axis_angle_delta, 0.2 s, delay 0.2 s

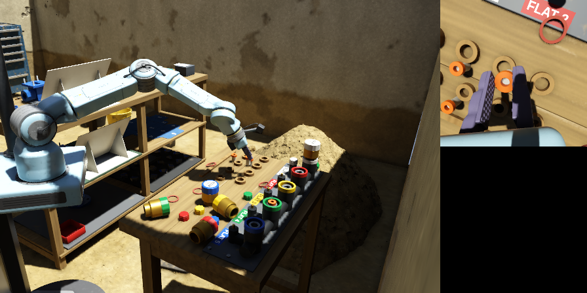R 779 -59 92, 52 -12 -84, -22 -98 0, 22. Base. Camera 342 -1201 674, 25 88 -41, 97 -26 3

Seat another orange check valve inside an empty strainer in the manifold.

position: 0.5 -8.9 3.2; gripper: 2.0
base: 0.0 0.0 0.0
